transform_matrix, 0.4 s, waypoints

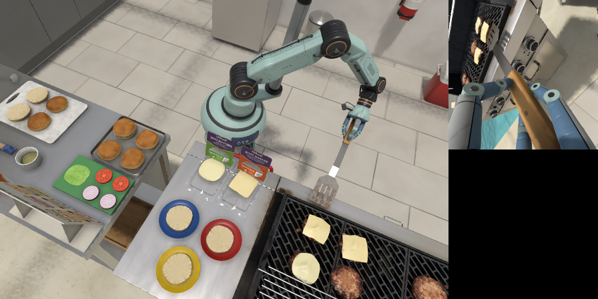R 315 390 97, 52 -55 -65, -45 48 -76, 13, tips 0 -28 145, 4 6 147, -5 6 146. Base. Camera 790 -442 1121, -49 24 -84, 35 93 5
matrix: -0.730 -0.446 0.518 0.315 -0.684 0.478 -0.551 0.390 -0.002 -0.757 -0.654 0.097; gripper: 0.013; thumb: 0.000 -0.028 0.145; index: 0.004 0.006 0.147; middle: -0.005 0.006 0.146
base: 0.000 0.000 0.000

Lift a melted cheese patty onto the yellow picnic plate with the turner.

matrix: -0.738 -0.434 0.518 0.315 -0.675 0.481 -0.559 0.390 -0.007 -0.762 -0.648 0.097; gripper: 0.041; thumb: -0.001 -0.013 0.140; index: -0.034 -0.013 0.108; middle: 0.033 -0.017 0.105
